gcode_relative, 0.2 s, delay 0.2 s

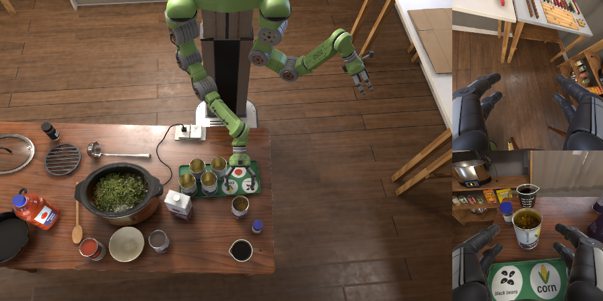R 707 44 131, 86 0 -51, 0 -100 0, 91, tips 19 -54 146, 18 54 147, -18 54 147, -18 -53 146. L 281 627 303, 38 60 -70, 92 -17 35, 91, tips 18 54 146, 18 -53 147, -18 -54 147, -18 54 146. Base. Camera 1233 -35 1551, -45 1 -90, 2 100 1

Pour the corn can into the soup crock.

T1 G91 G1 X21.7 Y0.9 Z-23.9 A0.0 B0.0 C0.0 S91.6
T2 G91 G1 X0.0 Y0.0 Z0.0 A0.0 B0.0 C0.0 S90.5
